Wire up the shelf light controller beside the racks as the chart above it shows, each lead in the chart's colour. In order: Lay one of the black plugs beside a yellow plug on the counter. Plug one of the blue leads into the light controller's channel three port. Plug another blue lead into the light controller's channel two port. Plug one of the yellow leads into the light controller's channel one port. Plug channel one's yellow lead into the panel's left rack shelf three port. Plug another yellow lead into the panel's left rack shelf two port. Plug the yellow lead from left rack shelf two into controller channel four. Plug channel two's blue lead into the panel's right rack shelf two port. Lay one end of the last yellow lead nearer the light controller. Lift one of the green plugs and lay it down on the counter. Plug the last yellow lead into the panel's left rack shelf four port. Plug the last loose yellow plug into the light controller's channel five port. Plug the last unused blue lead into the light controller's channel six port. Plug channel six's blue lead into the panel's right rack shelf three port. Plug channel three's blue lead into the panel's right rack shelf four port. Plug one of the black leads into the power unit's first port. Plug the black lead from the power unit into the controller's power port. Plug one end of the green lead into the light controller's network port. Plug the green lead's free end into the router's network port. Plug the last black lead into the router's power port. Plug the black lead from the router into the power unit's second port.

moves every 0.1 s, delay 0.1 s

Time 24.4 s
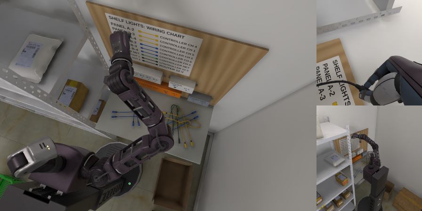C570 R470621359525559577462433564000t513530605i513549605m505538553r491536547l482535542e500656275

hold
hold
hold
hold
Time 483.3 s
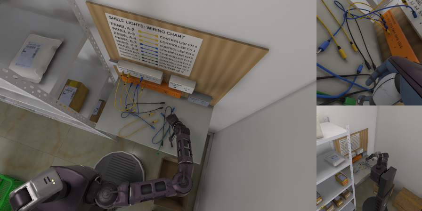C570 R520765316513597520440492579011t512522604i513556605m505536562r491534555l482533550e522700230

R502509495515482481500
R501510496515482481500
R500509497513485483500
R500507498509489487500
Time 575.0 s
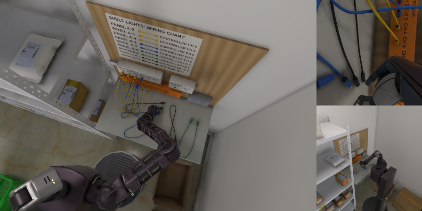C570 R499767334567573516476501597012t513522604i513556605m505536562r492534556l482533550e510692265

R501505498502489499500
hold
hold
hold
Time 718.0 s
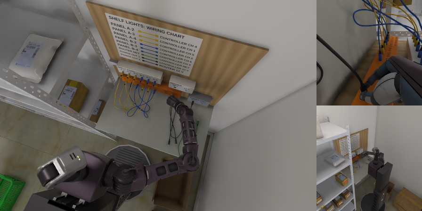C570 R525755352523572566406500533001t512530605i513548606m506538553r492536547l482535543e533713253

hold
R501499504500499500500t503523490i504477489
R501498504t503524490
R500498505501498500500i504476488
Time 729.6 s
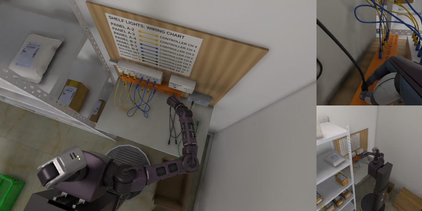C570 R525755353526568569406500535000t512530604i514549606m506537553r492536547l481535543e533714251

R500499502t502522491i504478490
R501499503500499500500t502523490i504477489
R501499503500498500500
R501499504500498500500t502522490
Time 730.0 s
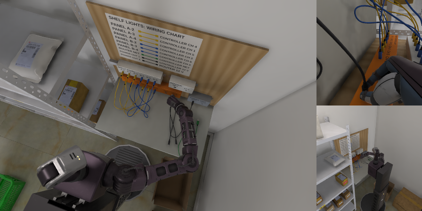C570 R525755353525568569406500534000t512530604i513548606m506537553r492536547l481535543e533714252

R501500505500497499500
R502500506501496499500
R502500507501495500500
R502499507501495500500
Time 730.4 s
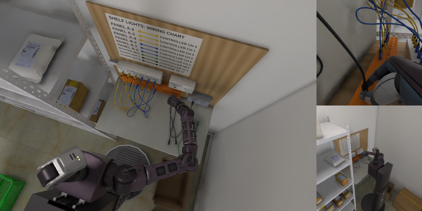C570 R526755353522567571404500529000t512531604i514548606m506537553r492536547l481535543e533715253

R502500509500496500500
R503500510500496500500
R503500511500496500500
R503500512501496499500
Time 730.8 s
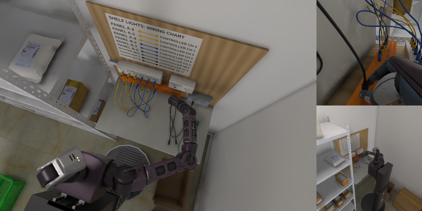C570 R526755354517568572403500523000t514531604i514549606m506537553r492536547l481535543e532716256

R502500509
R502500508501501500500t500521491i504475488
R500500506500507500500
R498500503500513499500
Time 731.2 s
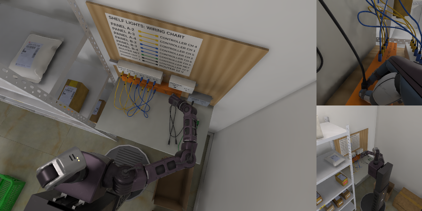C570 R527755355516568572402500521000t515531604i514549606m506537553r492536547l481535543e531717258

R497501501501515499500
R496500499501514500500e506491488
R497500499501509500500e505491493
hold
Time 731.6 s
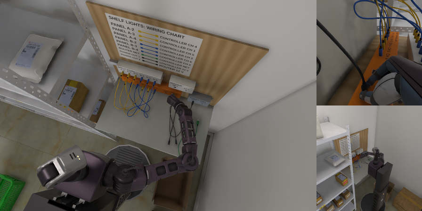C570 R526755355529567568408501539000t512530604i514548606m506537553r492536547l481535543e533714253

R498499500500501500500t504519492i504480491
R499499500t504522491i504478490
Rt504520492i504480491
Rt502511497i502490497
Rt499500500i500499500
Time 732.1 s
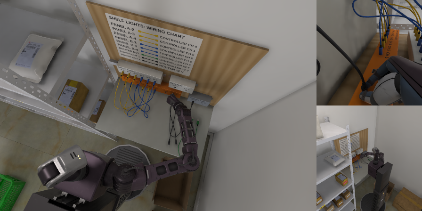C570 R526755355530567567409500540001t512529604i513548606m506537553r492536547l481535543e534713252

Rt500498500i500502500
Rt500496499i499504499
Rt500492500i499508499m500500502r500500501l500500501
Rt500494500i499508499m500498503r500497503l501499503
Ri499505500m500499506r500499504l500499502
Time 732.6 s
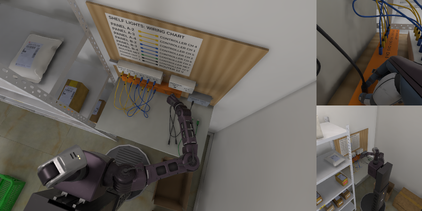C570 R526755355530567567409500541007t512525604i513553605m506537553r492536547l481535543e534713252

Ri500501500m500500503r500499506l501499504
R498497498t501500500m500500503r500499505
R497491495r500499504l501499503
R495486490i500499500r500500502l500499502
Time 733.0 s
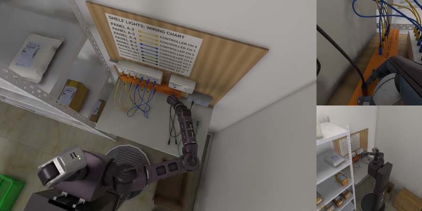C570 R526755354530567567409500541013t512521604i512558605m506536558r492534553l482533547e534712252

R493482484m499500502r500500501l500500502
R502480475500501500500
R518481463499503501500m500500502
R534486456499504501500m500500502
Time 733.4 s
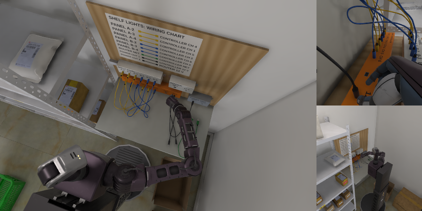C570 R525749348531567567409501541012t513522604i512557605m505536560r492534555l482533550e536708246

R545493456499504501500
R550498460499504501500m500501501
R552500462499504501500m500501501
R549506463499504500500
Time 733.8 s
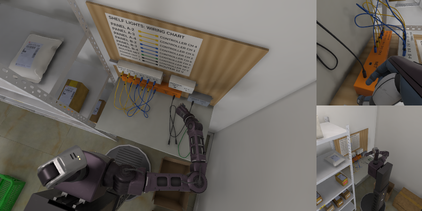C570 R541745331533569565411500546012t513522604i513557605m505536562r492534555l482533550e537701230

R545517466498504500500
R531534476498504500500
R512550491499504500500
R496553501499503500500
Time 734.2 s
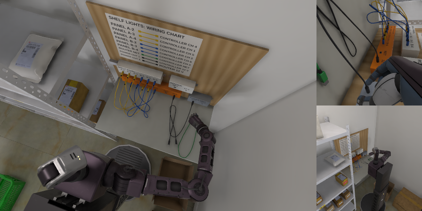C570 R559752317536570562414500551012t513522604i513557605m505536562r492534555l482533550e537699224

R491542505499502500500
R492524504
hold
R498501500
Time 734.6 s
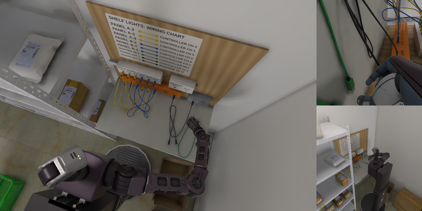C570 R557769318538571560415500553012t513522604i513557605m505536562r492534555l482533550e536708228

hold
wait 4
R499499501
hold
hold
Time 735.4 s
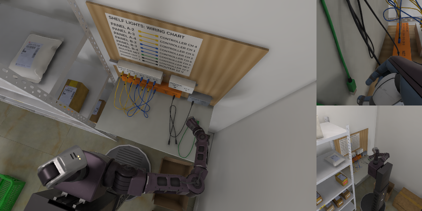C570 R557769318538571560415500553012t513522604i513557605m505536562r492534555l482533550e536708228

hold
R496508501500499500500
R495517501500497500500
R495518501
R498513500e495515502
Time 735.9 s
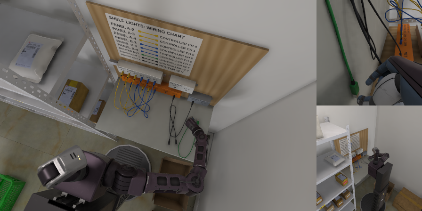C570 R556773319537571560415500552012t513522604i513557605m505536562r492534555l482533550e535710229

R499510500
R499508500
R499504500
hold
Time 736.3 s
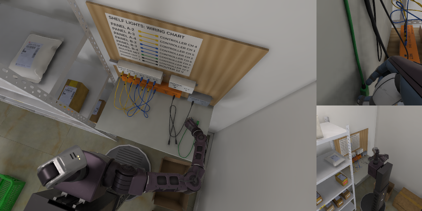C570 R556777319536571561414500551012t512522604i513557605m505536562r492534555l482533550e533715230

hold
Rt501504500i501495500
hold
Rt501505500i501494500
Rt501504500i501493499
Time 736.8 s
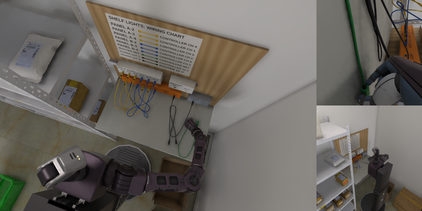C570 R556777319536570561414500551010t512524604i512556606m505536562r492534555l482533550e533715230

Rt500504500i501493499
Rt500504500i501493499
Rt500504500i501494500
Rt501503499i501494499
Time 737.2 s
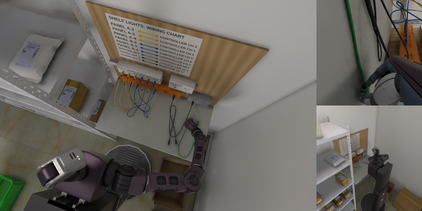C570 R556777319536570561414500551004t512527605i513552606m505536562r492534555l482533550e533715230

Rt501509497i502489496m500500498r500500498l500500498
Rt501511497i502488496m500500497l501500498
Rr500500497
R499500500m500500497l501500498
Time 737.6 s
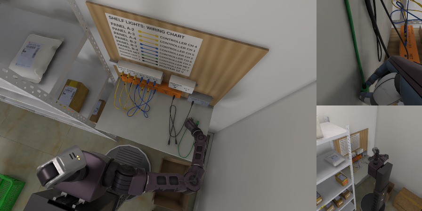C570 R556777319536570561414500551002t512529604i513551606m505537560r492534554l482533548e533715230

R499499500m500500497r500500498
Rr500500498l500500498
Rt501508498i502490497m500500497r500500498l500500498
Rt500506499i501492498
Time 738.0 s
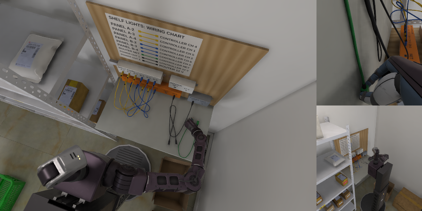C570 R556777319536571561414500551002t512529605i513551606m505537557r492534551l482533546e534715229

Rm500500499r500501499l500501499
Rt501506498l500501500
R500498500t501508498i501491498m500500501
R499495500t501509497i502490497
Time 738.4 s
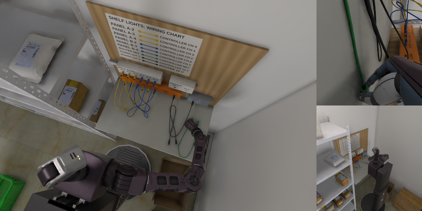C570 R556777319536571561414500551003t512528605i513550606m505537556r492534550l482534545e534715229

R500486500
R501473500
R501458500500499500500m500500499
R500447500500498500500
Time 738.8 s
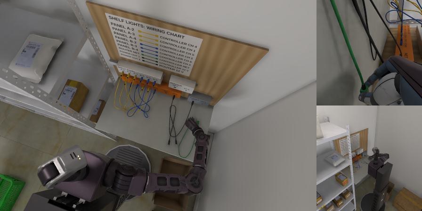C570 R556770319536571561414500551003t512528605i514550606m506537556r492534550l482534545e535711228

R493444504499496500500
R482447510499496500500
R469458517499495501500l500500499
R457470521500495501500
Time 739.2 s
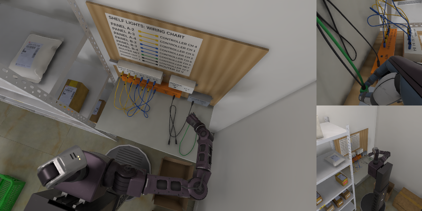C570 R552749321534571562412501547003t512528605i514549606m506537556r492534550l482534545e537701225

R449482523500495501500
R445491524499496500500
R444497523499495500500
R444500523499495501500
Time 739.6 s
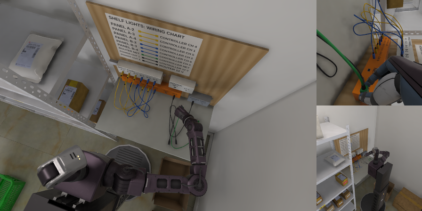C570 R533743330529572563409501542003t512528605i514549606m506537556r492535550l482534545e537701229

R445505523500495501500e498514527
R447511524500496501500e496517530
R457520527500496500500
R474530533
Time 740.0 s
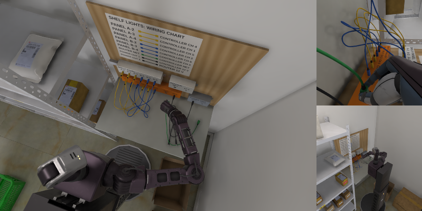C570 R512746340525573564407500536003t512528605i514549606m506537556r492535550l482534545e536708240

R492529534t501510497i501490497r500501499
R502519530t501512497i501489497
R504507520500500500500t502513496i502488496m500501498r500501498l500501499
R502501509t502514496i502486495
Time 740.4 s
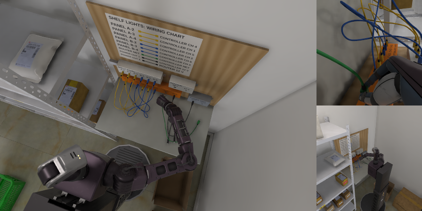C570 R509755353524573564406500534003t512528605i513550606m506537555r492535549l482534544e532717253

R500499502500500500500t502510497i501490496
Rt502509498i501491497
Rm500499501r500500501l500500501
hold
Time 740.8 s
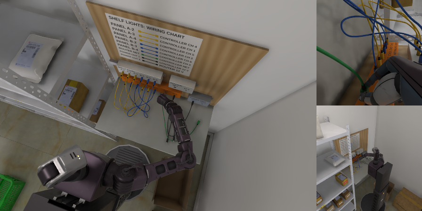C570 R510755354523573564406500534003t512528605i513550606m506538554r492536548l482535544e531718255

hold
R500498500499503502500
R501498501499505504500
hold
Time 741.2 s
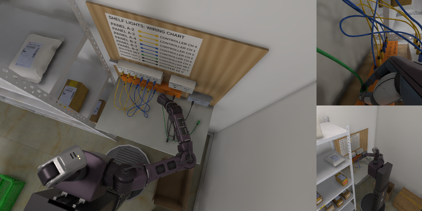C570 R510755355523574563407499536003t512528605i514550606m506537555r492536549l482535544e531718255

hold
hold
hold
hold
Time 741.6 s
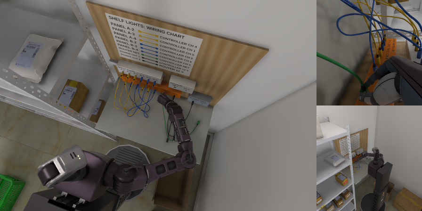C570 R510755355523575562408497538003t512528605i514550606m506537555r492536549l482535544e531718255

R498499499
hold
hold
R499500499
hold
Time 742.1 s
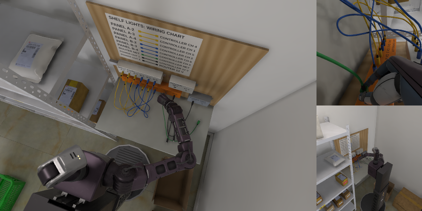C570 R510755355523575562408497538003t512528605i514550606m506537555r492536549l482535544e531718255

hold
hold
R498499501500502501500
R498498502500504501500
R498498502
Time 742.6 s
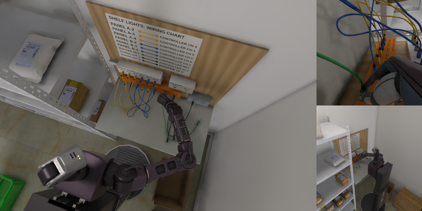C570 R510755355524575562408496540003t512528605i514550606m506537555r492536549l482535544e531718255

R499499502
hold
R500499501
R500499502500499499500
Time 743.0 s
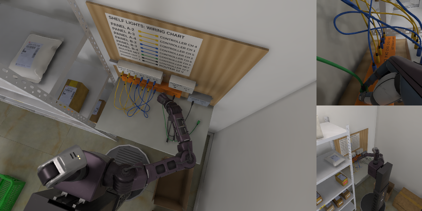C570 R510755355525575562409496541003t512528605i514550606m506537555r492536549l482535544e531718256

R500499503500498500500
R500500503500497500500
R501500503501497500500
R501499503501497500500
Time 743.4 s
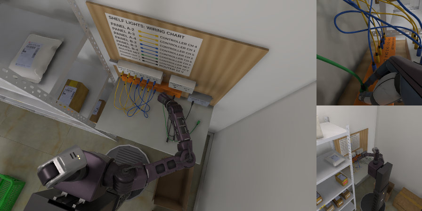C570 R510755356523575562408496538003t513527605i514549606m506537555r492536549l482535544e531718257

R501499504500496500500t501511497i501490497l501499500
Rt500513496i501489496
Rt500514495i501487495m500501499r499500499l500500499
Rt500516495i502486495r499500498
